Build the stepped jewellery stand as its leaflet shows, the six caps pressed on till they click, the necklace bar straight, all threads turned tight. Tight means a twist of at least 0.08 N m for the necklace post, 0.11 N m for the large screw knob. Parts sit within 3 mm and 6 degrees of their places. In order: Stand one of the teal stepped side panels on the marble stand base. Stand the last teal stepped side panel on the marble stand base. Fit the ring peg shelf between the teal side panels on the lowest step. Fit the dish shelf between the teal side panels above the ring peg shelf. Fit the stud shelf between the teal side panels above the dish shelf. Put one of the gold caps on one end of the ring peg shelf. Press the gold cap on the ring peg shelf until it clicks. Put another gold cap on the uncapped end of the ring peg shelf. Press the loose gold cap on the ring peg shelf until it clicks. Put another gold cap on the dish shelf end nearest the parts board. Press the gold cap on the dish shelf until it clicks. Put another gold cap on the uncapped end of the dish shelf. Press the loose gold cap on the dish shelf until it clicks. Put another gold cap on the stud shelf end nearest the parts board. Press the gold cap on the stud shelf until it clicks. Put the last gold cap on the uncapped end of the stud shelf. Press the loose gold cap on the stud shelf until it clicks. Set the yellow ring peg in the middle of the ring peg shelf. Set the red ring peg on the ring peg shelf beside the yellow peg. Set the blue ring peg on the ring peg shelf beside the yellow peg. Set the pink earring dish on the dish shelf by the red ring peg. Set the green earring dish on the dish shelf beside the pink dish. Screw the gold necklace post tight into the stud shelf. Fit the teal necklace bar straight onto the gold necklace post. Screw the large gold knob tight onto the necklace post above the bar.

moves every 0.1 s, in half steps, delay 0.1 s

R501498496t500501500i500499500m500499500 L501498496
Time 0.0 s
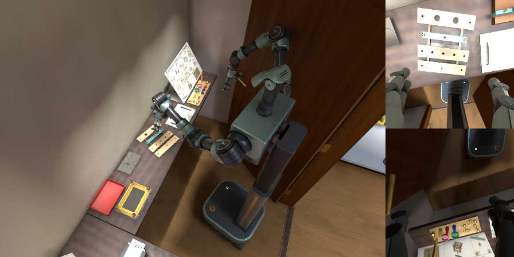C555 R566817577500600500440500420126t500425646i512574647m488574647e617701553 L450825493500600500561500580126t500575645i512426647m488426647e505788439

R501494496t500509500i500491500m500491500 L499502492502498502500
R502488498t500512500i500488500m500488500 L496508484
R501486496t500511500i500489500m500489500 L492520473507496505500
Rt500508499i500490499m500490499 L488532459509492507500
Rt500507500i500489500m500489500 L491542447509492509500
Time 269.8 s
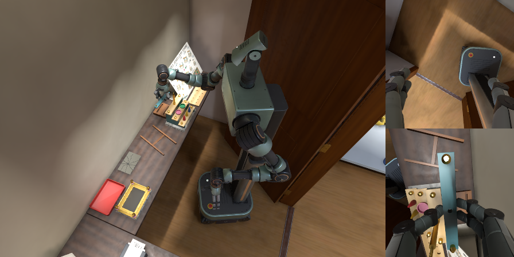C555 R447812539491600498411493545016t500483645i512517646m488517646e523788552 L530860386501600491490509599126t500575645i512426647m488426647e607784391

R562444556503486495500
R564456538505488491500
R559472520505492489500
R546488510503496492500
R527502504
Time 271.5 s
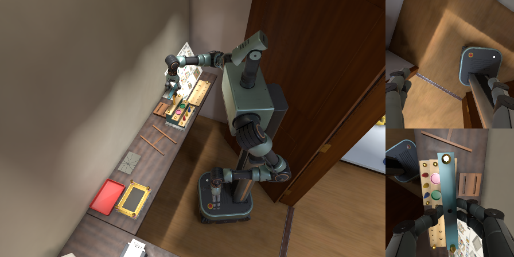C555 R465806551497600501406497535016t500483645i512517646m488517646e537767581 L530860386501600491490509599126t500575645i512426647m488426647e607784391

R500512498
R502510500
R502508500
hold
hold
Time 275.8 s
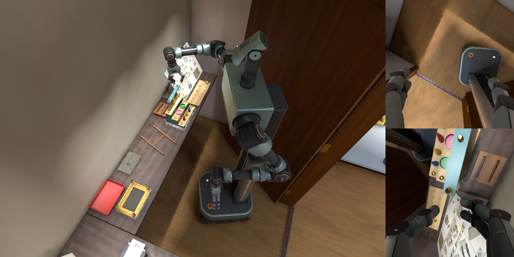C555 R471811579520598499402520504033t500474645i512525647m488525646e538752590 L530859386501600491490509599126t500575645i512426647m488426647e607784391

R534544574491462491500
R535546568491462495500
R537550566490462497500
R536548558490462501500
R538552555488462504500
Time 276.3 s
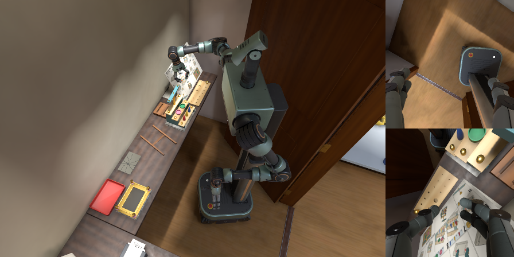C555 R480824598527596497408524469033t500474645i512525647m488525646e541748592 L530859386501600491490509599126t500575645i512426647m488426647e607784391

R537552551489462506500
R539550547489464508500
R541550547489462510500
R542550545489462512500
R544548542490464514500
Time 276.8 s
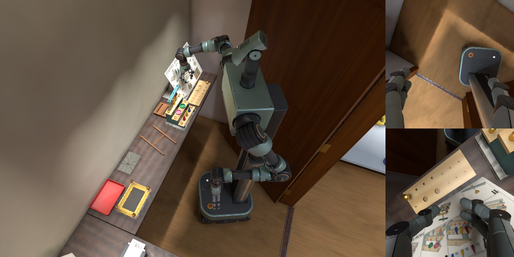C555 R491838612522597495423514437033t500474645i512525647m488525646e545745594 L530859386501600491490509599126t500575645i512426647m488426647e607784391

R546544540492464515500
R552544539492464515500
R553540537492464517500
R560534538492464517500
R564528542496464517500
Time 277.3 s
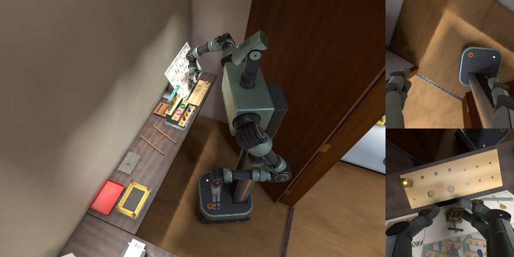C555 R504850622510599491447498415033t500474645i512525647m488525646e550743594 L530860386501600491490509599126t500575645i512426647m488426647e607784391

R571520545498464514500
R579516550502462512500
R577512546505464507500
R568516537509468505500
R552516527511476505500
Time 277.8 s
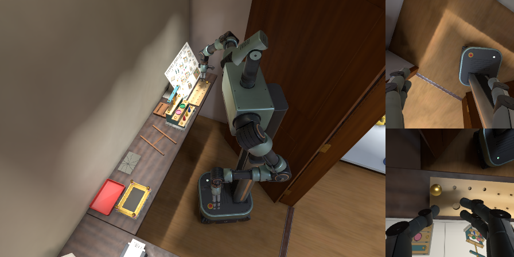C555 R523856635502600494478494403033t500474645i512525647m488525646e555740595 L531859386501600491490509599126t500575645i512426647m488426647e607784391

R535516518511486505500
R517514508506492503500
R506518501
R500516498
hold
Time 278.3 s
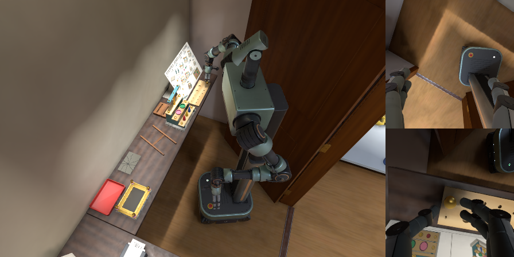C555 R529861639499600499488499401033t500474645i512525647m488525646e560744593 L531859386501600491490509599126t500575645i512426647m488426647e607784391

hold
hold
R502510500502500498500
R500522500
R500524498
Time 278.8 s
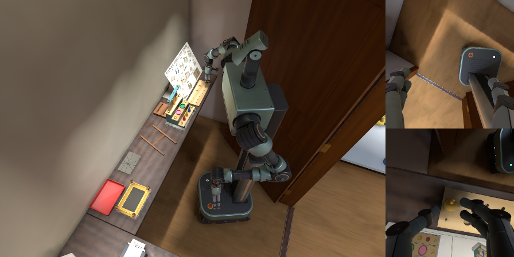C555 R529862639500600500488500401033t500474645i512525647m488525646e560748592 L530859386501600491490509599126t500575645i512426647m488426647e607784391

R500518498
R500514498
R500512498
hold
R500500498
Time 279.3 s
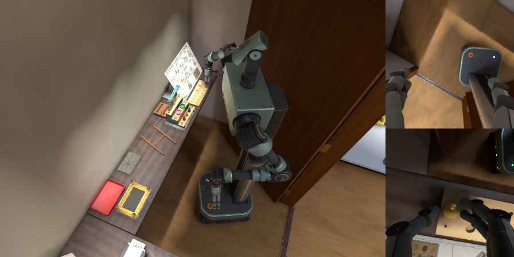C555 R529868639500600500488500401033t500474645i512525647m488525646e560756589 L530859386501600491490509599126t500575645i512426647m488426647e607784391

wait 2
Rt500508500i500491500m500492500
Rt500501500i500498500m500499500
Rt500506499i500494499m500495499
Rt500504500i500494500m500495500
Ri500495500m500496500
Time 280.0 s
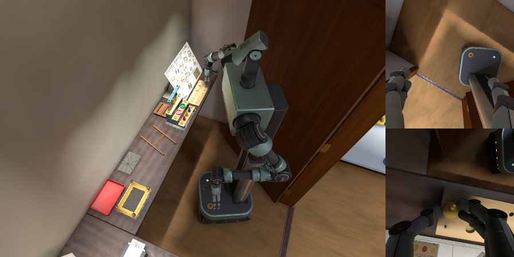C555 R529868639500600500488500401026t500478645i512521647m488521646e560757588 L531859386501600491490509599126t500575645i512426647m488426647e607784391

Rt500503500i500495500m500496500
Rt500501500i500498499m500499500
Rt500506498i500494498m500495499
Rt500512495i500490496m500491497
Rt500516493i500488495m500488495
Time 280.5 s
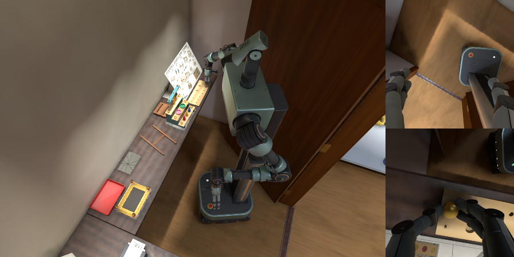C555 R529868639500600500488500401018t500481645i512516647m488517646e560757588 L530859386501600491490509599126t500575645i512426647m488426647e607784391

R500492500t500515494m500489496
R500480500i500488496m500488496
R495470495500498498500
R486468490499494496500
R471466480497486496500
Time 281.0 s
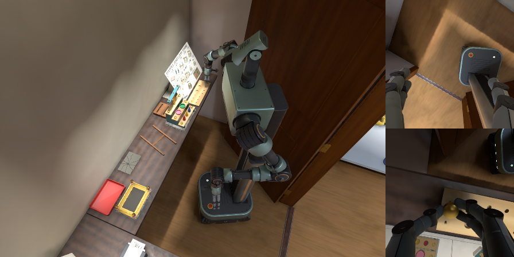C555 R528865639501600500489500401016t500483644i512515646m488516646e560752590 L531859386501600491490509599126t500575645i512426647m488426647e607784391

R453464468495476495500
R440462458493470493500
R433462451493466493500
R432462449491464493500
R434460446489464491500
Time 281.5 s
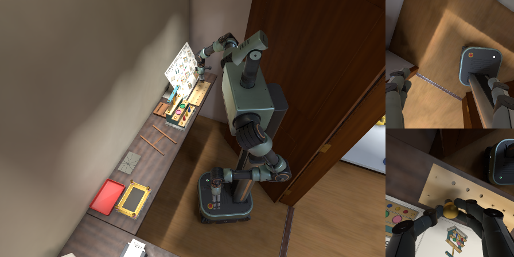C555 R516857630506600497510496401016t500483644i512515646m488516646e555742594 L530859386501600491490509599126t500575645i512426647m488426647e607784391

R436458444489466491500
R438454444489466493500
R438448444487464494500
R440444442487464494500
R442442441489466493500
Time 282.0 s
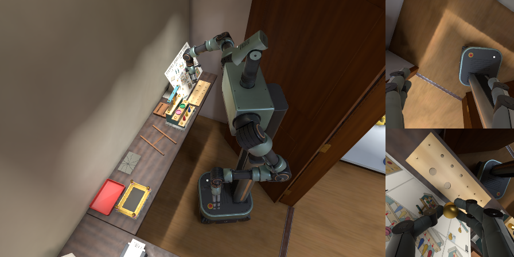C555 R497844615517598490544483412016t500483644i512515646m488516646e548741595 L530859386501600491490509599126t500575645i512426647m488426647e607784391

R441436439489466495500
R443432437492464497500
R449432438492464499500
R453434440492464503500
R455434439495464505500
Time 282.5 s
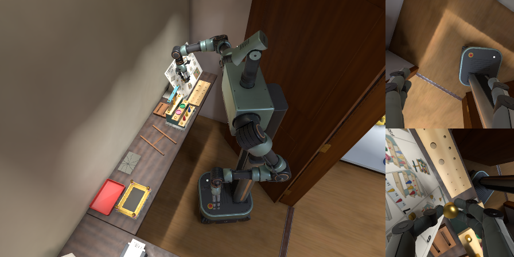C555 R482827599523597488569475432016t500483644i512515646m488516646e543745594 L530860386501600491490509599126t500575645i512426647m488426647e607784391

R460436441497464506500
R464440440495464507500
R468444440495464509500
R472450439497464510500
R476452439499464510500
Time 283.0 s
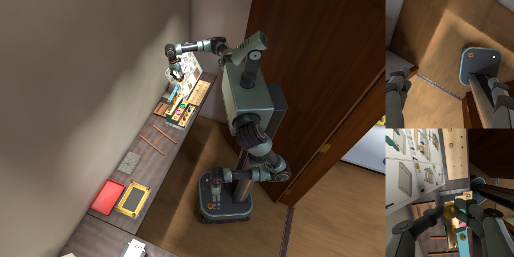C555 R471811584520598492589479460016t500483644i512515646m488516646e539746593 L530859386501600491490509599126t500575645i512426647m488426647e607784391

R478456438498466512500
R482462438498466512500
R485468437500466512500
R489472435500464512500
R491476435500464512500
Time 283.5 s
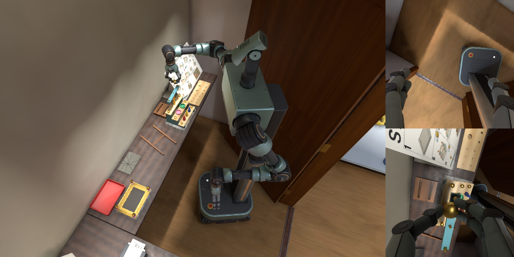C555 R466802569512599496599488488016t500483644i512515646m488516646e536752590 L530860386501600491490509599126t500575645i512426647m488426647e607784391

R495482434500466512500
R497492436502470512500
R501498447501476510500
R502502467501484506500
R502508484501492504500
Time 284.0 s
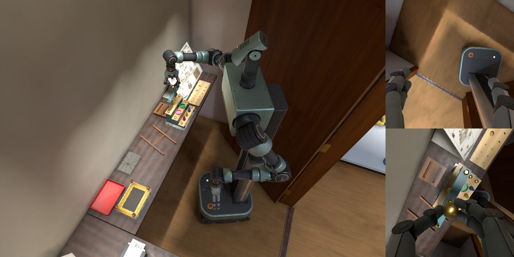C555 R464799553501600499599499517016t500483644i512515646m488516646e533763583 L530860386501600491490509599126t500575645i512426647m488426647e607784391

R503516492
R504516497
hold
hold
hold
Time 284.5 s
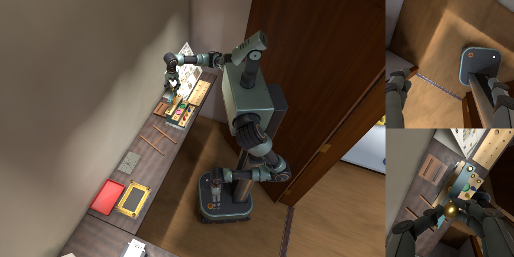C555 R464802551500600500598500521016t500483644i512515646m488516646e534767581 L530860386501600491490509599126t500575645i512426647m488426647e607784391

R502508498502498500500
R502516498
R502518498502500502500
R500514500502500502500
R502514498
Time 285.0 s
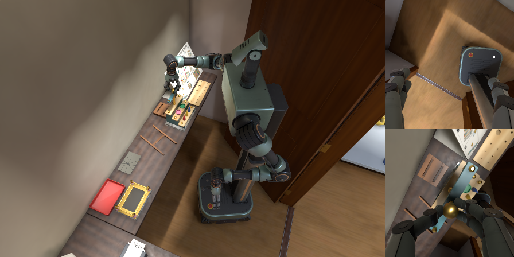C555 R464805551500600501598500521016t500483644i512515646m488516646e534769579 L530860386501600491490509599126t500575645i512426647m488426647e607784391

R502510498
R502508500
R502508500
Ri500490497
hold
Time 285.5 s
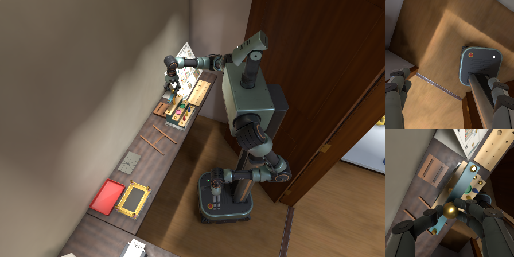C555 R463806551499600501598501522016t500483644i512515646m488516646e534771578 L531860385501600491490509599126t500575645i512426647m488426647e607784391

R502506500
R502498500
R502490500
R502484500
R502478500
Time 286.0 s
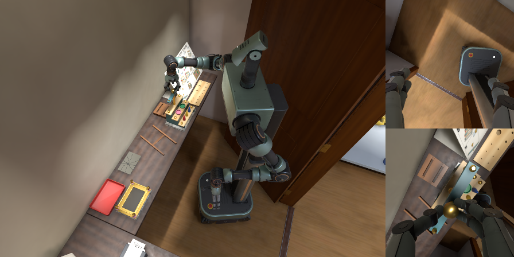C555 R463805551499600501598500522016t500483644i512515646m488517646e534770578 L530860386501600491490509599126t500575645i512426647m488426647e607784391

hold
R504492497
hold
hold
R500506500498500498500
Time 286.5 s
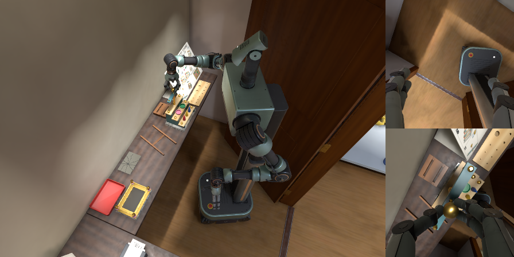C555 R464803551499600501598500522016t500483644i512515646m488517646e534769580 L530860386501600491490509599126t500575645i512426647m488426647e607784391

R500514500495500497500
R502514500
R502512500
R502510498
R502508498i500489496m500487495
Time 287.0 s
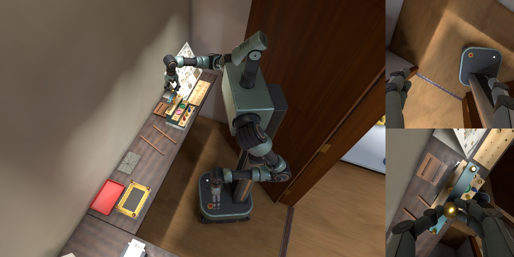C555 R463806551501600499598499522016t500483644i512515646m488516646e534770579 L530859386501600491490509599126t500575645i512426647m488426647e607784391

R502508500
R502508500
hold
hold
R502498500
R502490500
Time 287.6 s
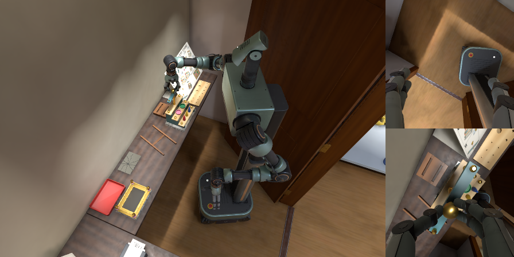C555 R463806551501600499598499522015t500483644i512515646m488516646e534770578 L530860385501600491490509599126t500575645i512426647m488426647e607784391

R502482500
R502478500
R502484498
hold
hold
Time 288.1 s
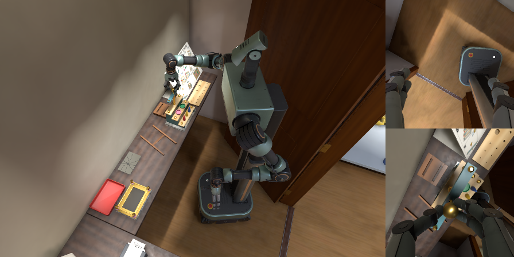C555 R463803551501600499598499521016t500483645i512515646m488516646e533768580 L530859386501600491490509599126t500575645i512426647m488426647e607784391

hold
R504506501498500502500
R504512501494500503500
R504514501
R502512500498502502500
